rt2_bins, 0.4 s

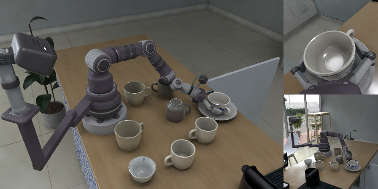R 405 196 39, 93 12 -35, 12 -99 0, 92. Camera 395 -651 654, -29 76 -58, 94 35 -1

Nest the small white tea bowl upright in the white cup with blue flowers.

0 126 123 184 127 130 123 1
